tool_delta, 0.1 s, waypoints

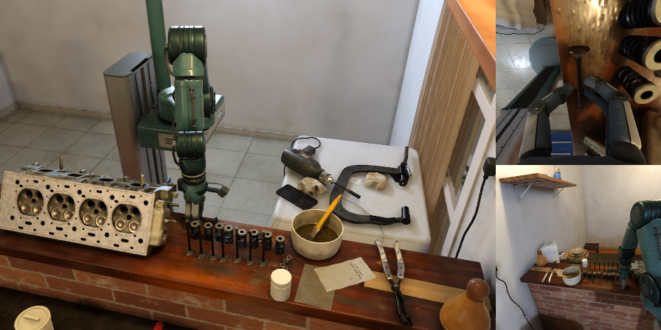R -135 758 887, 0 100 0, -24 0 -97, 14, tips 0 -15 122, 10 14 123, -10 14 123. Camera 772, 0 55 83, 100 0 0

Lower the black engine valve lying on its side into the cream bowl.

R500500501500500500488t500507500i500494500m500494500
